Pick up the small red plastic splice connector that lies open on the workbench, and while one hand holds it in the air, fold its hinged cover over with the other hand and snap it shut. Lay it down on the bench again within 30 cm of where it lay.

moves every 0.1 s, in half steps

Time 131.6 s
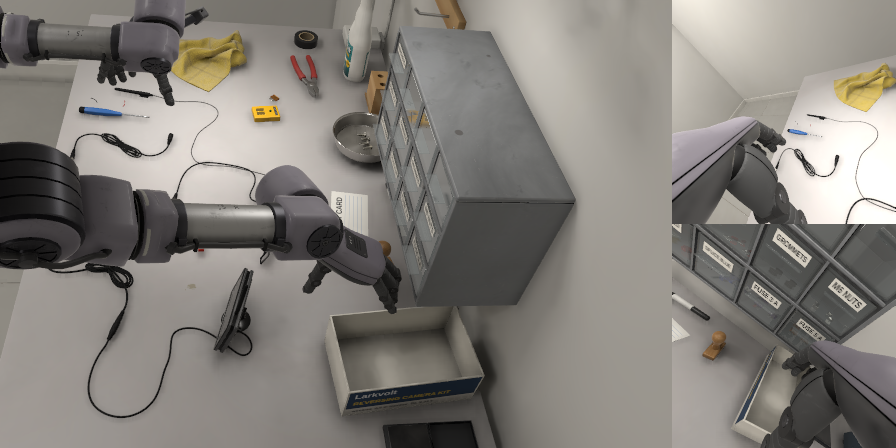C546 R529691399500600500599500511096t515488623i526605624m505606625r484606622l460602603e444610351 L438680495511599501576492436096t515512623i526395624m505394625r484394622l460398603e374632453

hold
Lm500502500
Lm500519499r501511501l500502501
Lm500544485r504542494l505524507
Lm500555462r505563467l511553495
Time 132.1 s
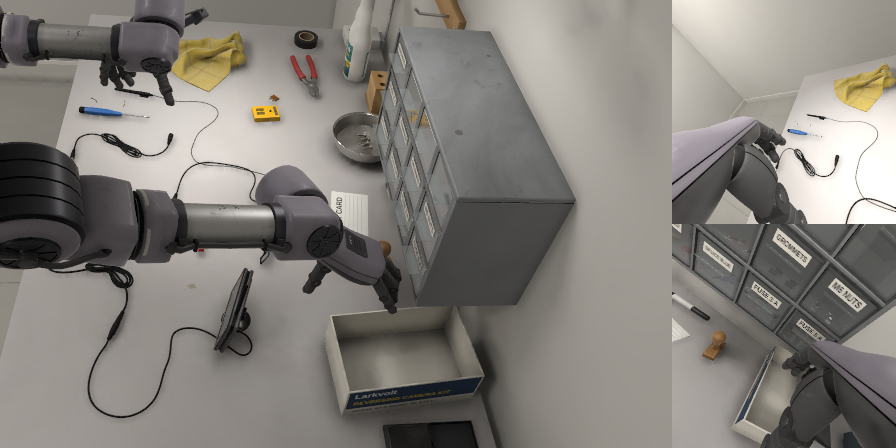C546 R529691399500600500599500511096t515488623i526605624m505606625r484606622l460602603e444610351 L438680495511599501576492436086t515512623i526395624m505428617r487424620l464413609e374632453

Li500501500m500541456r503550447l512560467
Lm500517469r501522458l507538454
Lr500504480l501510466
Li500499500m500501494r500501493l499498485
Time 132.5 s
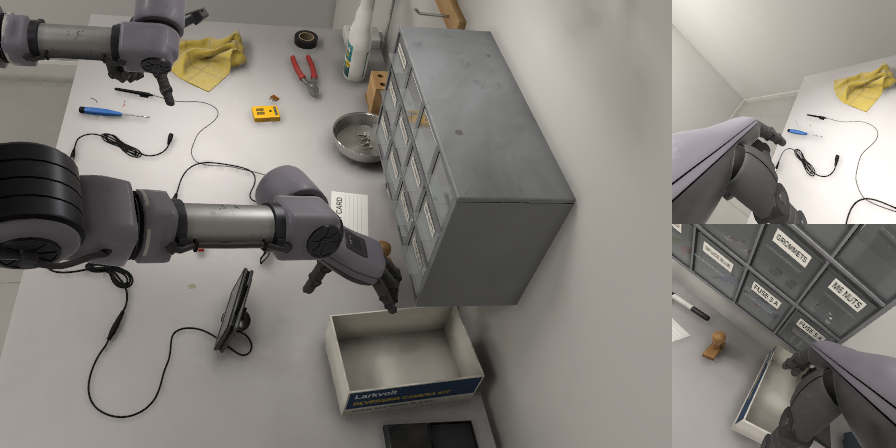C546 R529691399500600500599500511096t515488623i526605624m505606625r484606622l460602603e444610351 L438680495511599501576492436071t515512623i526396625m505456579r489460572l473463566e374632453

Lm500500496r500500495l500499494
Rm500498500 Lr500499496l500500496
Rm500481499r501490501l500498501
Rm500456485r504458494l505476507
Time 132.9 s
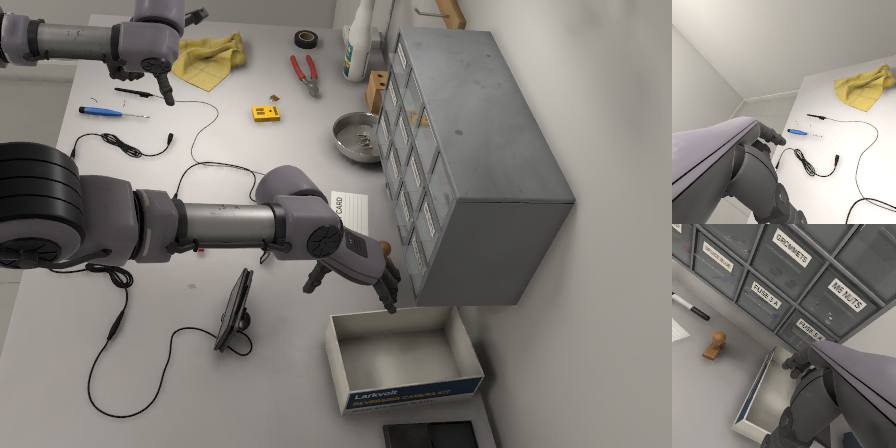C546 R529691399500600500599500511096t515488623i526605624m505594625r485599623l461600604e444610351 L438680495511599501576492436072t515512623i526395625m505456575r489460566l473462559e374632453

Rm500445462r505437467l511447495
Ri500499500m500459456r503449447l512440467
Rm500483469r501478457l507462454
Rr500496479l501490466
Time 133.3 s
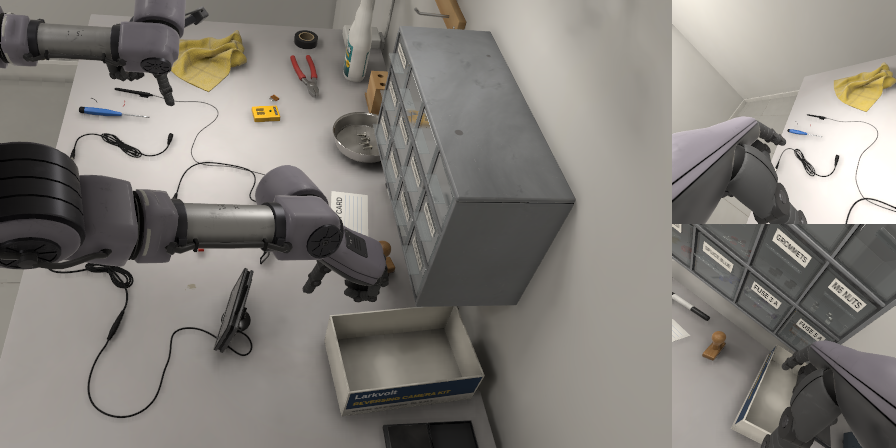C546 R529691399500600500599500511071t515488623i526604625m505544579r489540572l473536570e444610351 L438680495511599501576492436072t515512623i526395625m505456575r489460566l473462559e374632453

Ri500501500m500499494r500499493l499502485
Rm500500496r500500495l500501494
R503500496m500500497r500501497l500500496
R510500489501502493500
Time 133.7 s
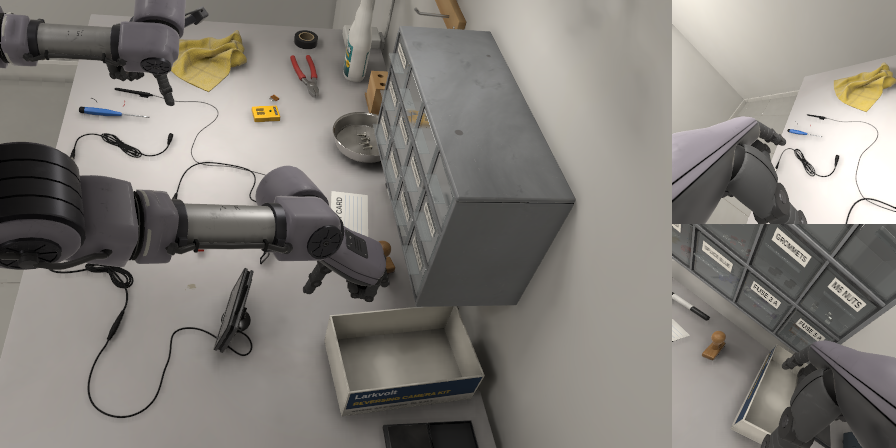C546 R529691399500600500599500511072t515488623i526605624m505544575r489539566l473538560e444610350 L438680495511599501576492436072t515512623i526395625m505456575r489460566l473462559e374632453

R524500471503504483500
R534500451503508474500
R543496433505508464500
R547486418505506455500
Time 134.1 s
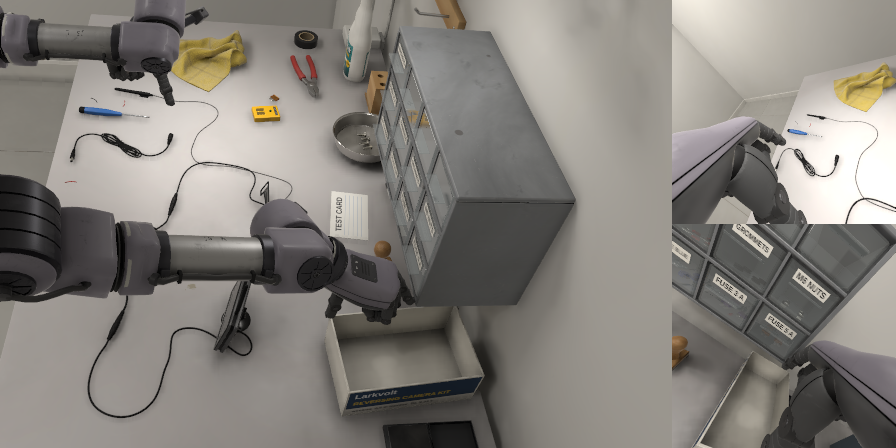C546 R539690387523597503597477506071t515488623i526603625m505544575r489540566l473538559e440616346 L438680495511599501576492436072t515512623i526395625m505456575r489460566l473462559e374632453

R542476402505504446500
R531460399505498440500
R510448400501488437500
R483434408498478436500
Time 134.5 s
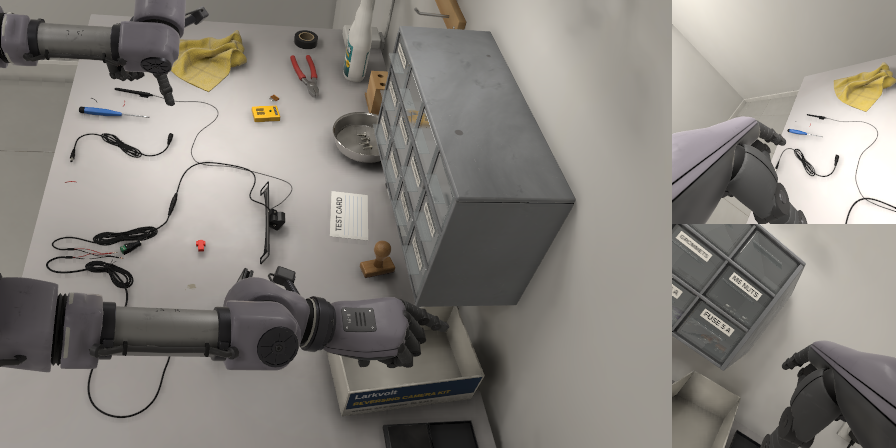C546 R545680366562578507578438509072t515488623i526605625m505544575r489540566l473538559e427626333 L438680495511599501576492436072t515512623i526395625m505456575r489460566l473462559e374632453

R454424422496468436500
R424420443494458441500
R395422466491446449500
R375434489487440460500
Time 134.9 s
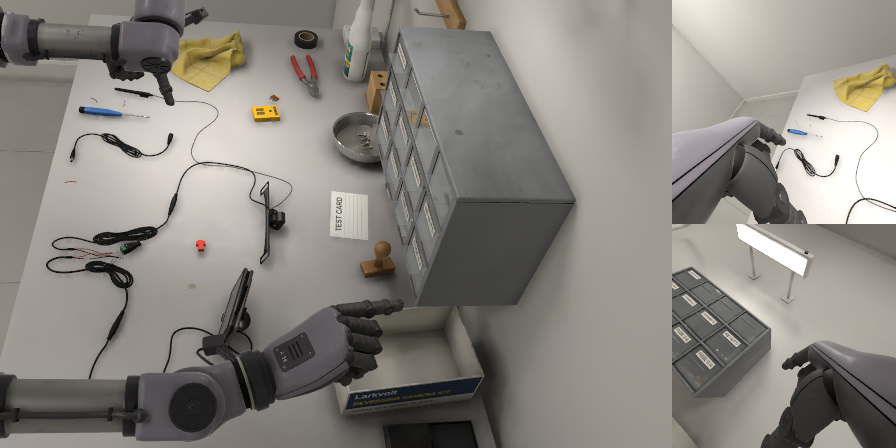C546 R531665357582552525544415531072t515488623i526605625m505544575r489540566l473538559e407634317 L438680495511599501576492436072t515512623i526395625m505456575r489460566l473462559e374632453

R363448501485438469500
R354464510483436477500
R355478512483438484500
R363486510482444491500
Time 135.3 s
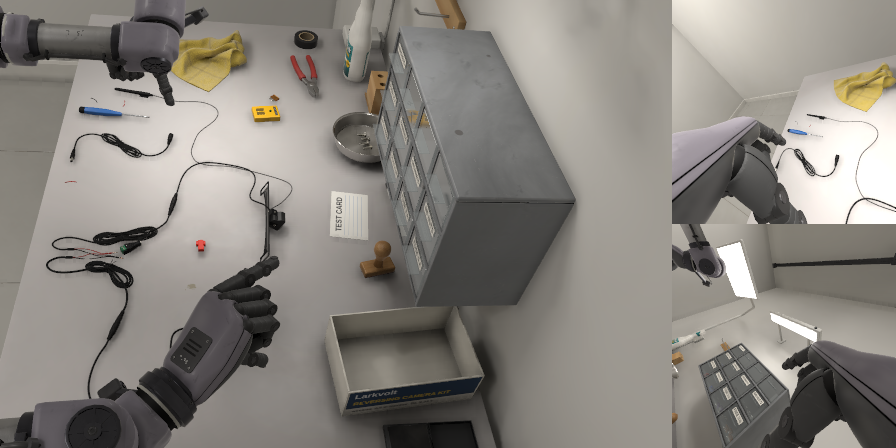C546 R496655359569543558505417556072t515488623i526605625m505544575r489540566l473538559e388634303 L438680495511599501576492436072t515512623i526395625m505456575r489460566l473462559e374632453

R385492506483454497500
R407496505487462500500
R432500501491472500500
R464500499496484500500
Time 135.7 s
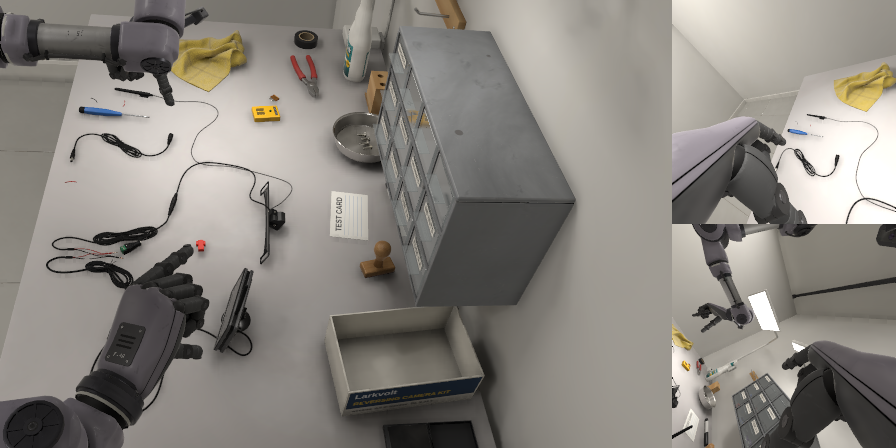C546 R477655360554549569490423563072t515488623i526605625m505544575r489540566l473538559e379632295 L438680495511599501576492436072t515512623i526395625m505456575r489460566l473462559e374632453

hold
R498500501
hold
hold
L505498497497516495500t500498501i500502501
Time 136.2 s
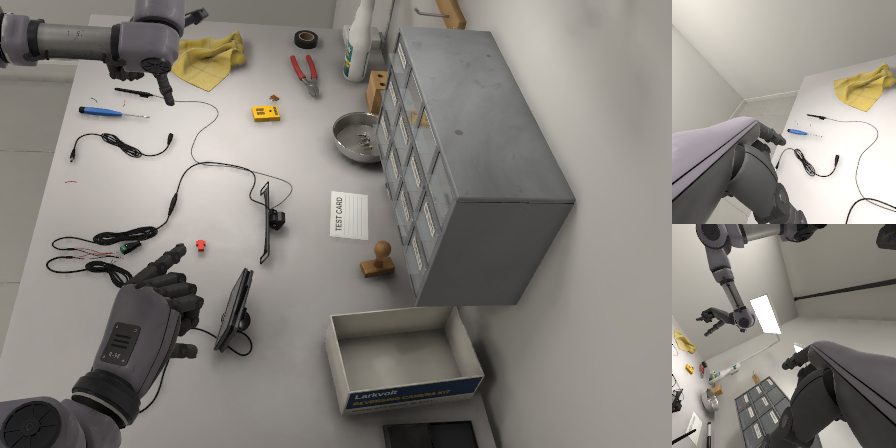C546 R476655360553549569489423563072t515488623i526605625m505544575r489540566l473538559e379631295 L438680495511599501576492436072t515512623i526395625m505456575r489460566l473462559e374632453

L510498493495534489500t500495501i499505501
L515496490495552485500t500492501i499508501
L519496489494564483500t500489501i499510500
L522496485496570482500t500488501i499510500
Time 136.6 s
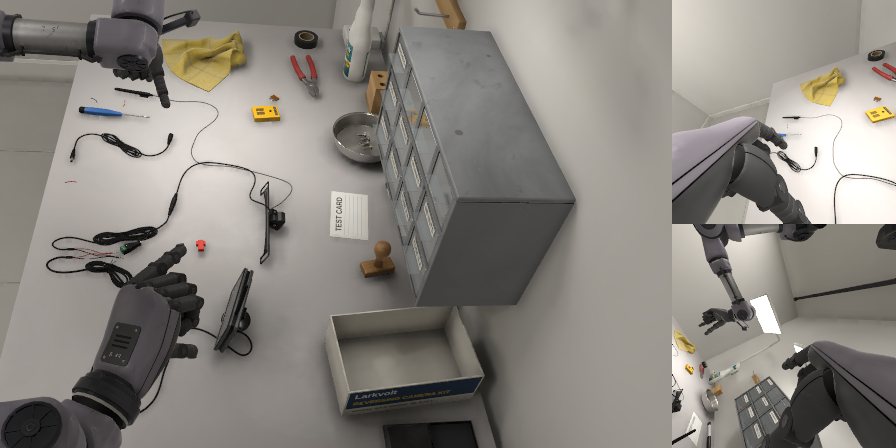C546 R476655360553549569489423563072t515488623i526605625m505544575r489540566l473538559e379631295 L441680492519598491548483414060t515505624i525404626m505456575r489460566l473462559e364631454

L525496483499574483500i499510495
L526498481504574485500i499510491
L525498479507576486500t500499496i500510487
L525498477509576487500t500496492i499509489
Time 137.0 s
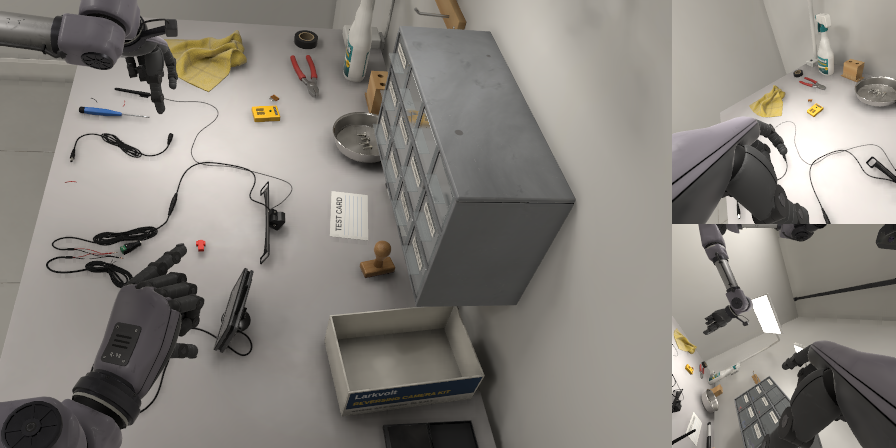C546 R476655360553549569489423563072t515488623i526605625m505544575r489540566l473538559e379631295 L447679488522596481493482402043t515496625i524419617m505456575r489460566l473462559e353627456

L525498477513572485500t500492488i499509493
L526498475516572483500t500491486i499510497
L525500473521570483500t500490490i499506499
L525500473524568480500t500490495i500504500
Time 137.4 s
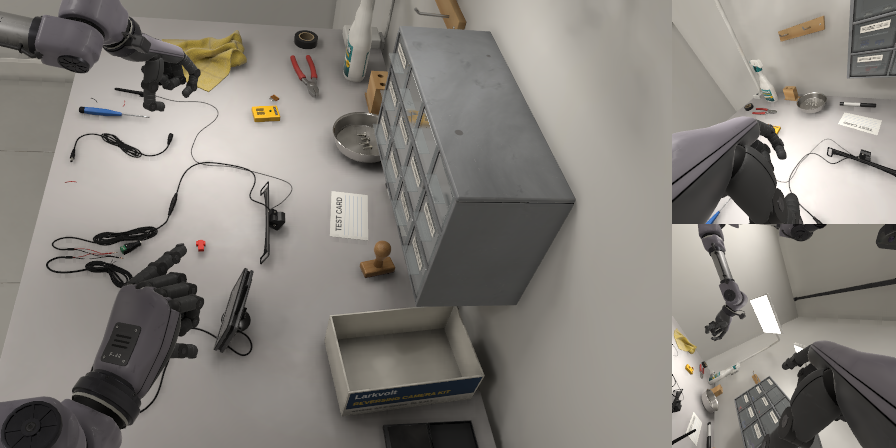C546 R476655360553549569489423563072t515488623i526605625m505544575r489540566l473538559e379631295 L452679482521596482441498419026t515485610i523430610m505456575r489460566l473462559e347624458

L522500472525566479500t500493500i500501500
L518500473525558479500t500497499i499506498m500500498r500500499l500500499
L515502475525548477500t500501500i500501500m500500499r500500499l500500501
L512502479521538479500t500498499r500500501
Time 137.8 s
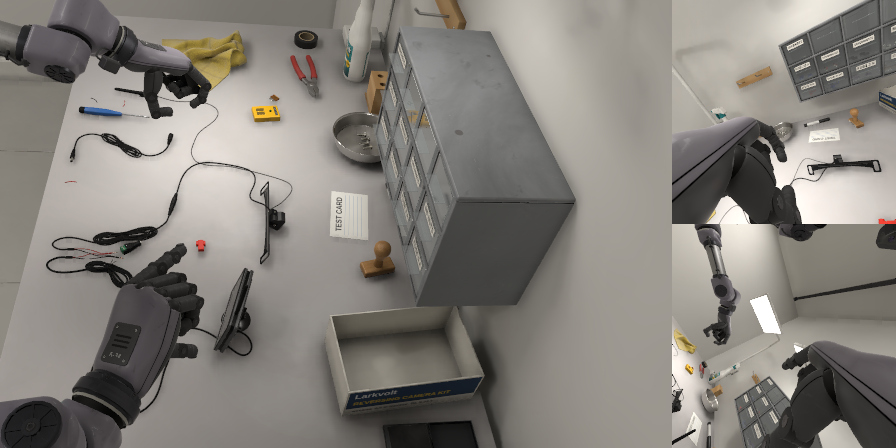C546 R476655360553549569489423563072t515488623i526605625m505544575r489540566l473538559e379631295 L457679477529595490414522453018t516478608i523435609m505456573r489460565l473462559e343623457

L510502484516528483500i500501500r500500501l500500501
L507500492509514491500t501492498i500507497m500500498r500500498l500500497
L501500497503504496500t500498500i500499500m500500501r500500499l500500499
L500500500
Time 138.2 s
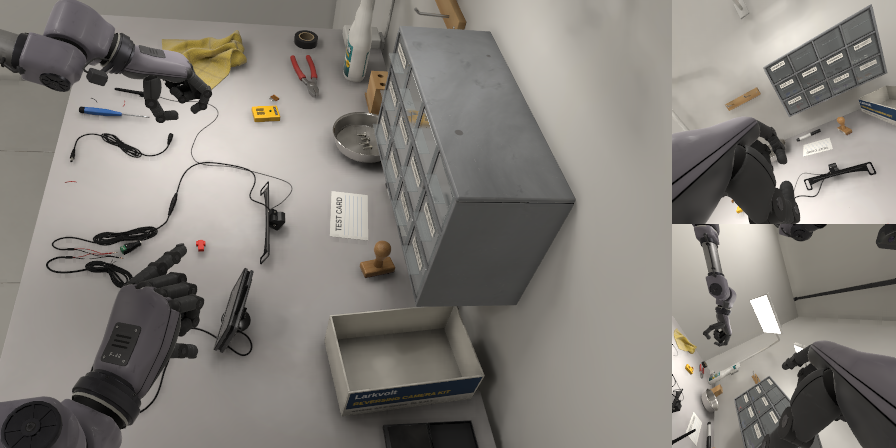C546 R476655360553549569489423563072t515488623i526605625m505544575r489540566l473538559e379631295 L459679475536593493411532467012t516473607i522437608m505456573r489460565l473462558e342623456

Lr500500501
Lr500500501l500500501 B500499500
B502491500
B505479500
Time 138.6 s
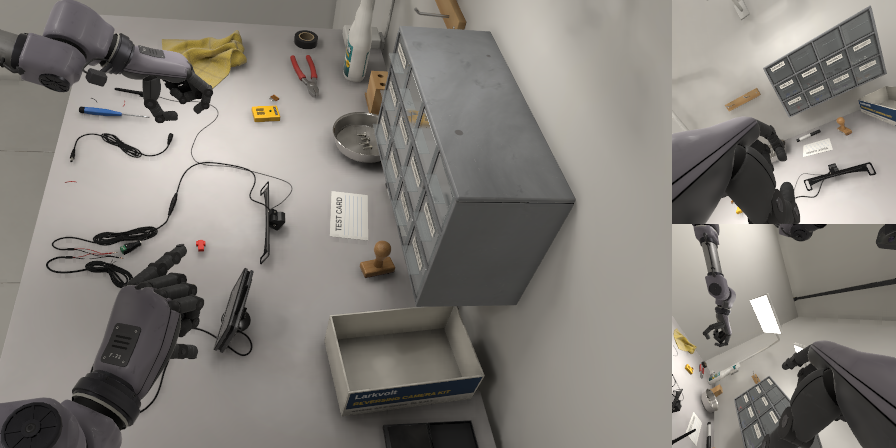C546 R476655360553549569489423563072t515488623i526605625m505544575r489540566l473538559e380631293 L459679475536593493411532467016t516475608i523432609m505456574r489460566l473462559e343623454

B506472500
B505476500
hold
hold
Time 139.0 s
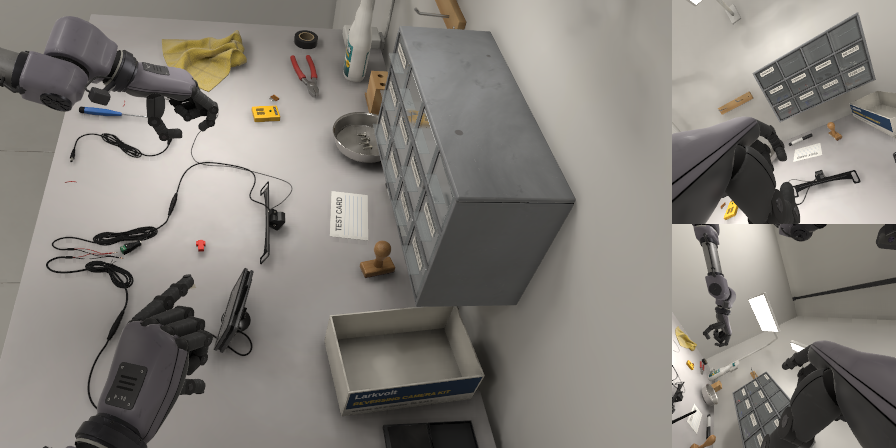C546 R480655349553549569489423563072t515488623i526605625m505544575r489540566l473538559e383631284 L462679464536593493411532467016t516475608i523432609m505456574r489460566l473462560e346623445

hold
hold
hold
hold
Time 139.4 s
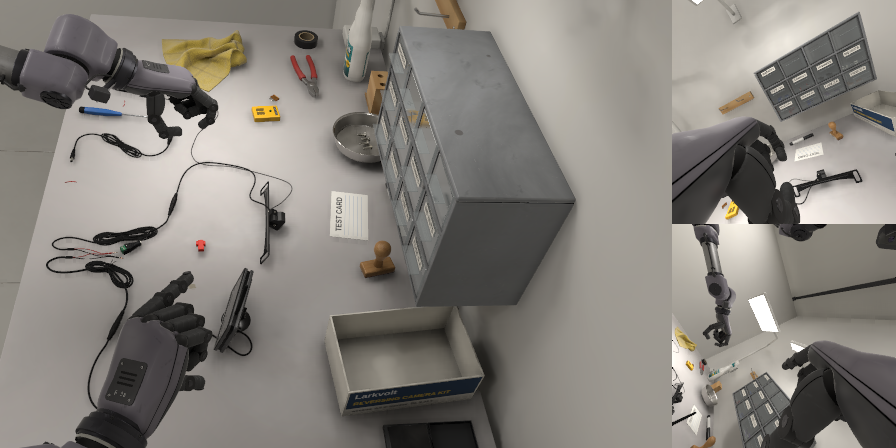C546 R480655351553549569489423563072t515488623i526605625m505544575r489540566l473538559e383631285 L462679465536593493411532467016t516475608i523432609m505456574r489460566l473462560e346623446

hold
R500506500 L500506500
R500520500e500518500 L500520500e500518500
R500536500e500536500 L500536500e500536500
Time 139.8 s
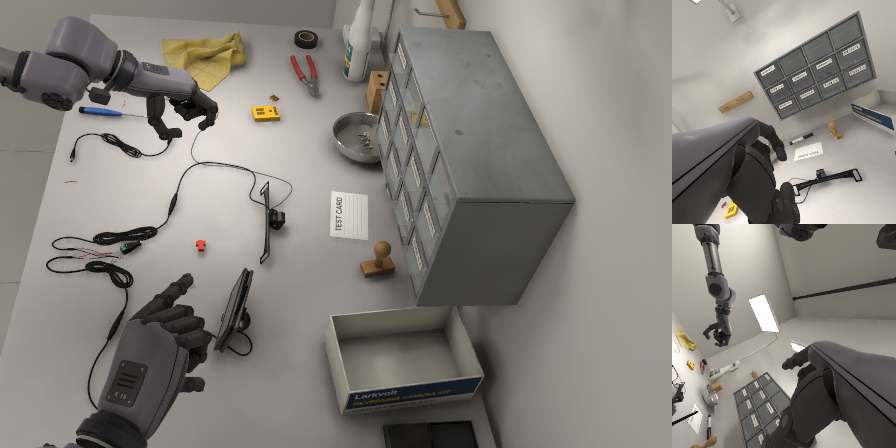C546 R480657351553549569489423563072t515488623i526605625m505544575r489540566l473538559e383633285 L462681465536593493411532467016t516475608i523432609m505456574r489460566l473462560e346624446

R500546500e500544500 L500546500e500546500
R500544500e500542500 L500544500e501544497
R500540500e500542500 L500540500e500542500
R500524500e499534498 L500526500e497532504
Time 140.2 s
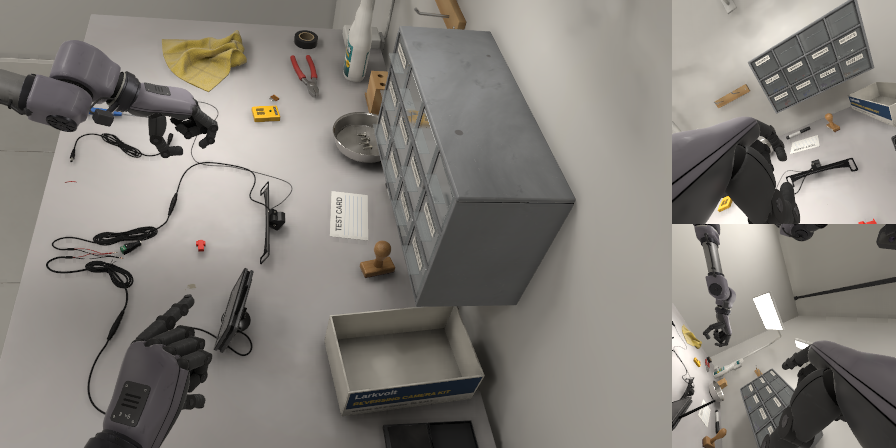C546 R480666351553549569489423563072t515488623i526605625m505544575r489540566l473538559e383642285 L462690465536593493411532467016t516475608i523432609m505456574r489460566l473462560e346634445

R500510500
hold
hold
hold
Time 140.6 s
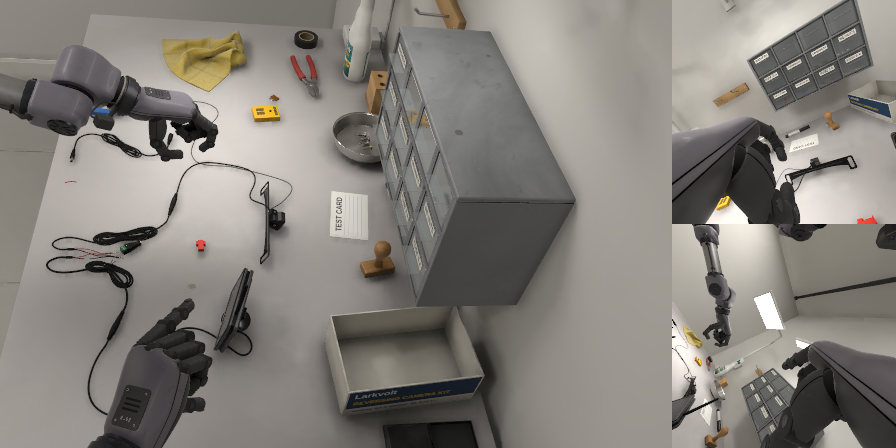C546 R480668351553549569489423563072t515488623i526605625m505544575r489540566l473538559e383644285 L462692465536593493411532467016t516475608i523432609m505456574r489460566l473462560e346635446

hold
Rt500502501i500497501 L504526498503496507500
Rt500506501i499494501 L508554498507494514500
Rt500509501i499491501 L512576488508494521500
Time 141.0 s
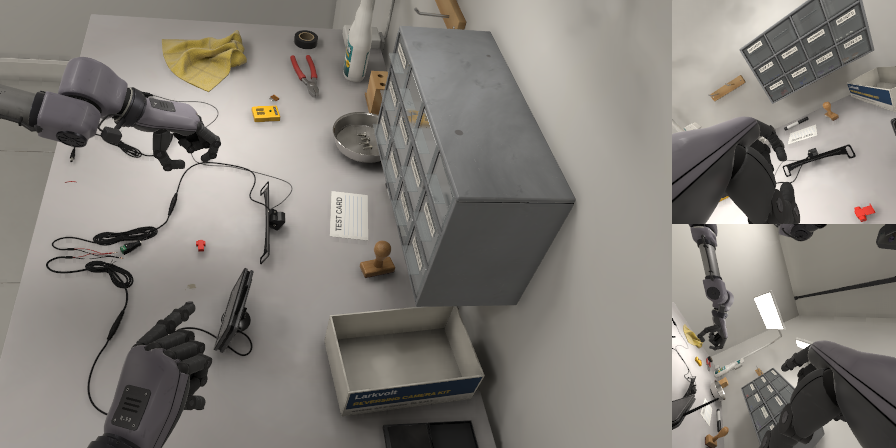C546 R480668351553549569489423563068t515490623i526602626m505544575r489540566l473538559e383644285 L462698465531595496410528465016t516475608i523432609m505456574r489460566l473462560e349638442

Rt500511501i499490500 L513588481508494525500
Rt500511501i499490500 L515588466505496524500
Ri499490500 L517586456503500525500
Ri499490500 L516578455501502521500
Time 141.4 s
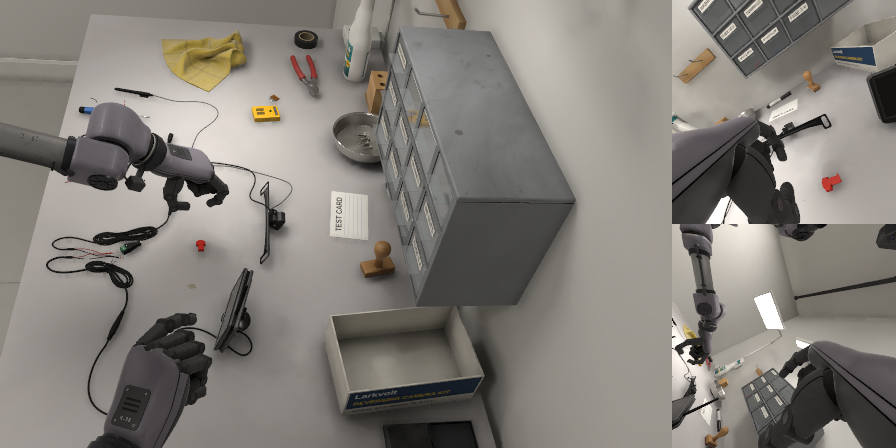C546 R480668350553549569489423563046t515504626i524587626m505544575r489540566l473538559e383644285 L465719457511599501407511464016t516475608i523432609m505456574r489460566l473462560e363646428

Rt500501498i499490500 L517562461501502517500
Rt500505499i499490500 L512550470500502513500
Rt500508500i499489500 L508536479499502507500
Rt500510500i499489500 L503530488
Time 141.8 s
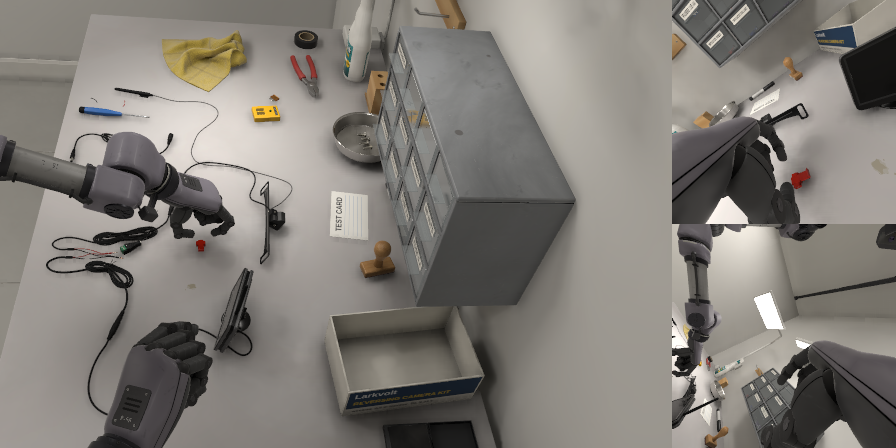C546 R480668351553549569489423563034t515510625i523573626m505544575r489540566l473538559e383644285 L467730451503600501406503466016t516475608i523432609m505456574r489460566l473462560e372648422

Rt500510500i499492500 L501524493501500502500
Rt500509500i500494500 L501512497
Rt500509500i500496500
Rt500510500
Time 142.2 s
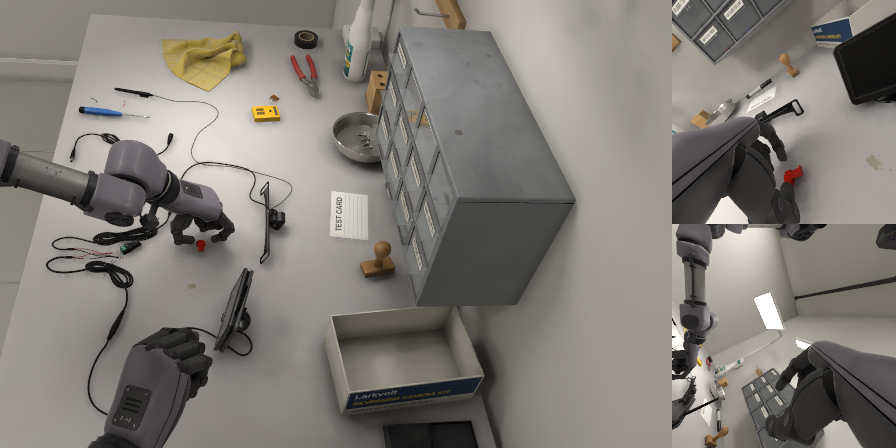C546 R480668351553549569489423563019t515521625i522566626m505544575r489540566l473538559e383644285 L467732451502600501406503466016t516475608i523432609m505456574r489460566l473462560e374648421

Rt500502499i500495499
Rt501511497i499487496m500500497r500500498l500500499
Rt500502500i500501500m500500499r500500499l500500501
Rt499502501i500504501 L498504501
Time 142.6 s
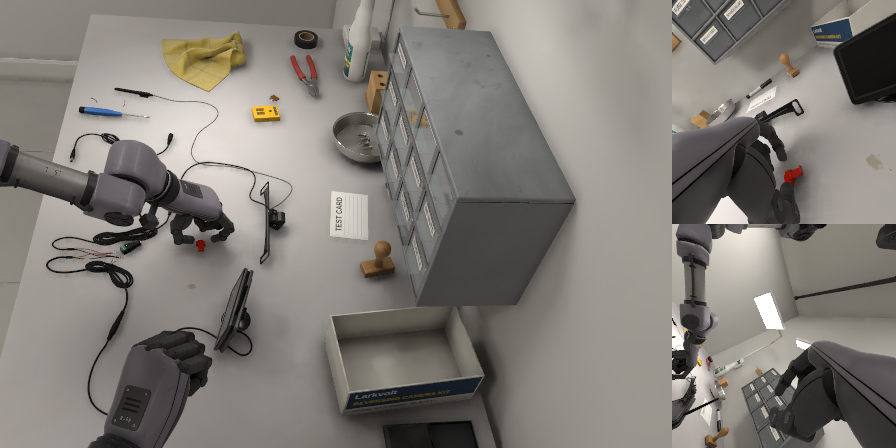C546 R480668351553549569489423563009t516528624i522560625m505544573r489540565l473538559e383644285 L467732451502600501406503466016t516475608i523432609m505456574r489460566l473462560e374648421

Rt499501500i500502500l500500501 L497508504500502500500
Rt499501500i500502500m500500501r500500501 L497510504
L499510503
Rt500499501 L500512500
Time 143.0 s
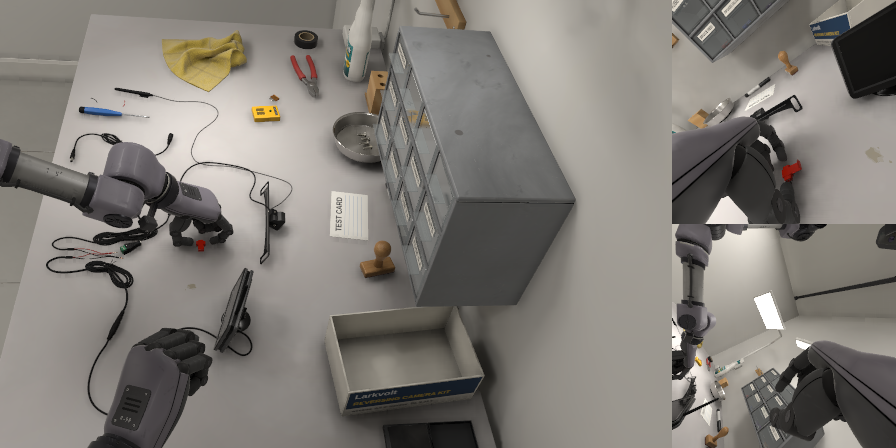C546 R480668351553549569489423563010t515529624i522564625m505544574r489540566l473538560e383644285 L467734451502600501406503466016t516475608i523432609m505456574r489460566l473462560e375648422

L502512499
L500500500
hold
Lt500501501
hold
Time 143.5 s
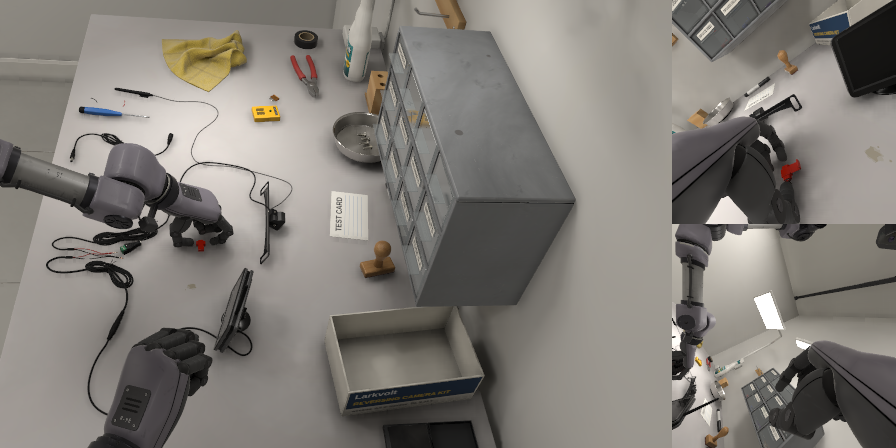C546 R480668351553549569489423563011t515528625i522564625m505544574r489540566l473538560e383644285 L467734451502600501406503466016t516475608i523432609m505456574r489460566l473462560e375648422

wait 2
Lt500499501i500501501
Lt500496500i500504500
Lt500495500i500505500
Li500505500
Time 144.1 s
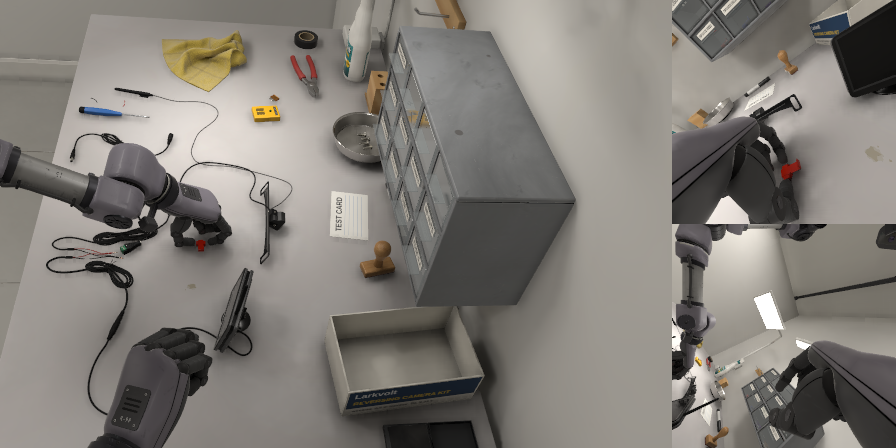C546 R480668351553549569489423563011t515528625i522564625m505544574r489540566l473538560e383644285 L467734451502600501406503466011t516472608i522436610m505456574r489460566l473462560e375648422

Li500505500
Li500505500
Lt500498500i500505500
Lt500501500i500501499
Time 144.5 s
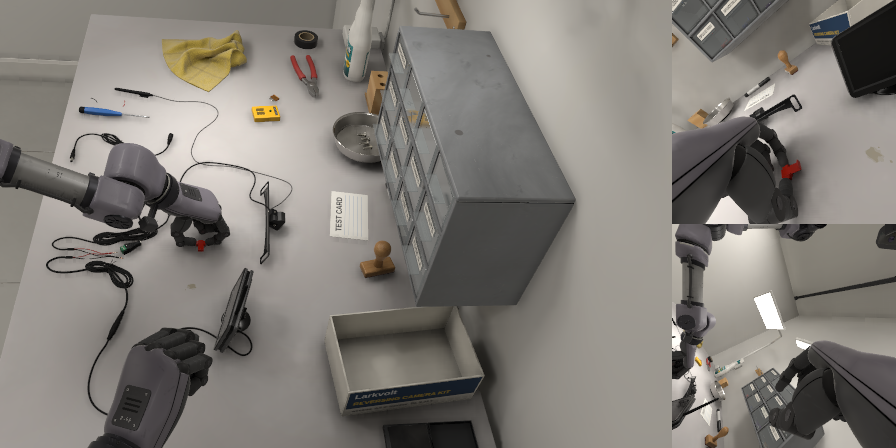C546 R480668351553549569489423563011t515528625i522564625m505544574r489540566l473538560e383644285 L467734451502600501406503466007t516470608i522441610m505456574r489460566l473462560e375648422

L500502500t500497499i500503498m500500498r500500499l500500499
Lt501493497i500507496m500500497r500500497l500500497
Lt501491497i499508496m500500497
Lm500500497r500500497
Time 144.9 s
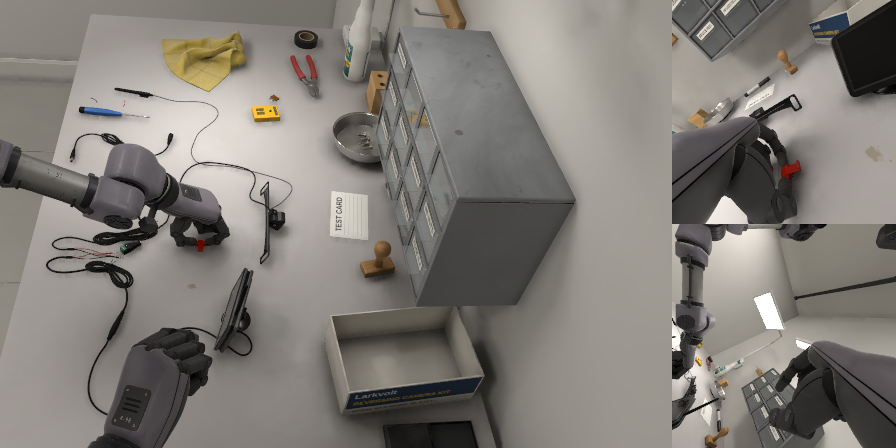C546 R480668351553549569489423563011t515528625i522564625m505544574r489540566l473538560e383644285 L467735451502600501406503466005t515469607i522442609m505456572r489460564l473462557e375648422

Lt501490497i499509496m500500497r500500497l500500498
L500502500m500500497l500500498
Li499510495m500500497r500500497l500500498
Lm500500497l500500498
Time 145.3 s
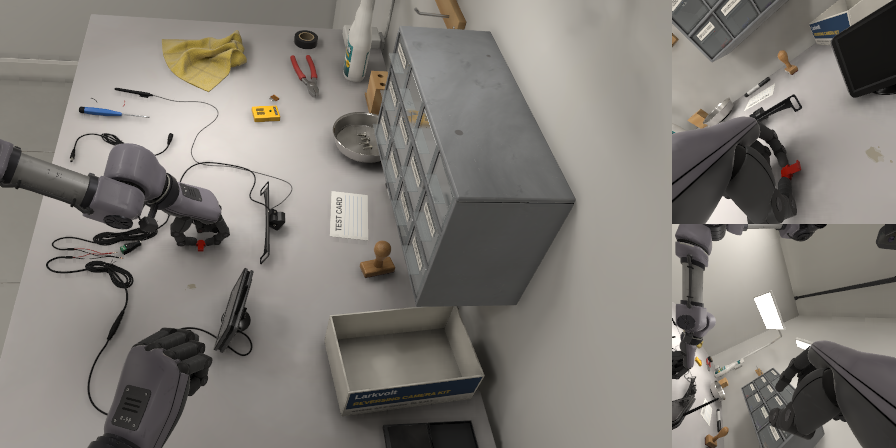C546 R480668351553549569489423563011t515528625i522564625m505544574r489540566l473538560e383644285 L467735451503600501406503466005t515469608i522442609m505456568r489460560l473462555e375648422

Lm500500497r500499497l500499498
hold
Lm500500497r500499498l500499498
hold
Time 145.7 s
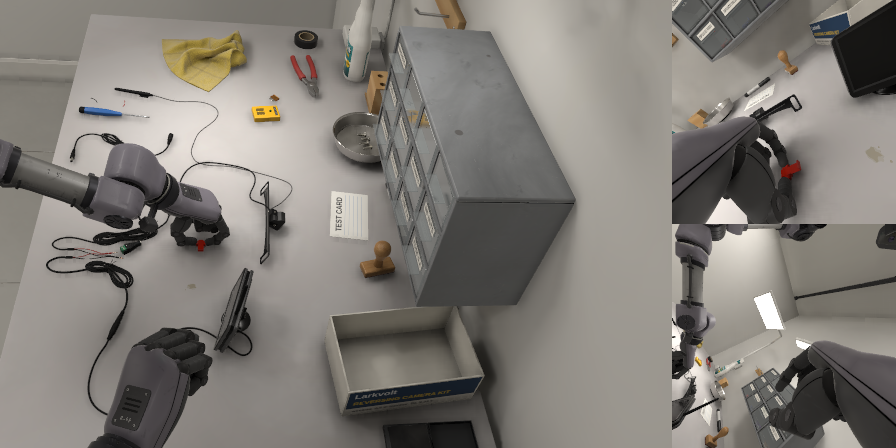C546 R480668351553549569489423563011t515528625i522564625m505544574r489540566l473538560e383644285 L467735451503600501406503466005t515469608i522442609m505456564r488459557l473461552e375648422

hold
L499492498m500499499r500499499l500499499
L499480498501500497500
L499460498502502495500
